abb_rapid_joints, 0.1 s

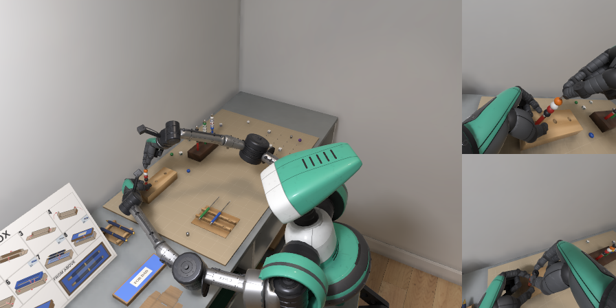R joints 120 19 -74 61 56 -91 96, 742 -113 175, 30 32 -90, 64 -77 -6, 4, tips 16 31 125, 17 56 126, 7 44 68, -10 42 60, -21 40 54. L joints 99 9 -65 44 106 -44 29, 749 -98 79, -15 -85 -50, -98 18 0, 11, tips 15 -28 125, 15 -65 125, 6 -43 74, -10 -41 66, -22 -39 60. Torso joints 124. Base. Camera 10 905 1092, 29 -76 -58, -93 -36 1
T_ROB_R: MoveAbsJ [120.3,19.4,-74.4,61.3,56.2,-91.0,95.9], vmax, fine, tool0;
T_ROB_R: g_MoveTo 3.9;
T_ROB_R: Set_thumb [15.6,31.3,124.8];
T_ROB_R: Set_index [16.6,56.3,126.0];
T_ROB_R: Set_middle [6.6,44.0,67.6];
T_ROB_R: Set_ring [-9.7,41.6,60.3];
T_ROB_R: Set_little [-21.4,40.1,54.2];
T_ROB_L: MoveAbsJ [99.2,8.6,-65.0,43.6,105.8,-43.5,28.9], vmax, fine, tool0;
T_ROB_L: g_MoveTo 11.1;
T_ROB_L: Set_thumb [14.9,-28.1,124.6];
T_ROB_L: Set_index [15.2,-65.5,125.2];
T_ROB_L: Set_middle [6.0,-43.1,74.2];
T_ROB_L: Set_ring [-10.0,-40.5,66.0];
T_ROB_L: Set_little [-21.5,-39.1,59.7];
Set_torso [123.8];
Set_base [0.0,0.0,0.0];

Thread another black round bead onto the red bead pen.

T_ROB_R: MoveAbsJ [119.2,20.0,-74.6,62.7,55.7,-90.5,96.8], vmax, fine, tool0;
T_ROB_R: g_MoveTo 0.0;
T_ROB_R: Set_thumb [15.5,37.9,122.7];
T_ROB_R: Set_index [17.3,50.5,124.9];
T_ROB_R: Set_middle [6.6,43.9,67.7];
T_ROB_R: Set_ring [-9.8,41.7,60.4];
T_ROB_R: Set_little [-20.8,40.1,54.6];
T_ROB_L: MoveAbsJ [99.2,8.6,-65.0,43.5,105.8,-43.5,28.8], vmax, fine, tool0;
T_ROB_L: g_MoveTo 11.6;
T_ROB_L: Set_thumb [15.0,-28.1,124.6];
T_ROB_L: Set_index [14.9,-65.8,125.1];
T_ROB_L: Set_middle [5.7,-43.5,73.6];
T_ROB_L: Set_little [-20.9,-39.5,59.0];
Set_base [-0.2,0.1,0.0];
